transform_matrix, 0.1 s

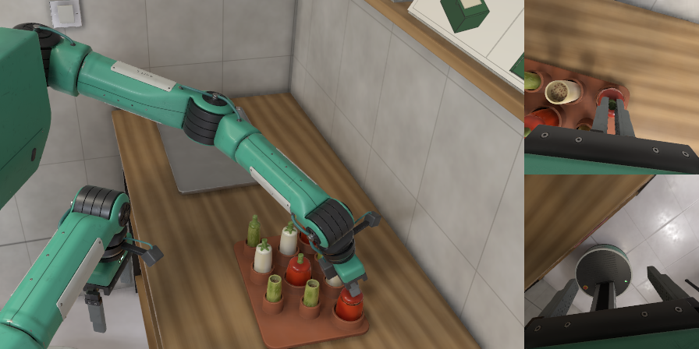R 396 -151 1040, 0 0 -100, 0 -100 0, 110. L 821 74 953, 32 20 -93, 53 -85 0, 11. Base. Camera 767 -844 1854, -13 81 -57, 98 19 5
right matrix: 1.000 0.000 -0.002 0.396 0.000 -1.000 0.000 -0.151 -0.002 0.000 -1.000 1.040; gripper: 0.110
left matrix: 0.788 0.528 0.316 0.821 0.490 -0.849 0.196 0.074 0.371 0.001 -0.928 0.953; gripper: 0.011
base: 0.000 0.000 0.000

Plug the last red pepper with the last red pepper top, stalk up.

right matrix: 1.000 0.000 -0.002 0.396 0.000 -1.000 0.001 -0.152 -0.002 -0.001 -1.000 1.040
left matrix: 0.789 0.527 0.316 0.821 0.489 -0.850 0.197 0.074 0.372 -0.001 -0.928 0.948; gripper: 0.008
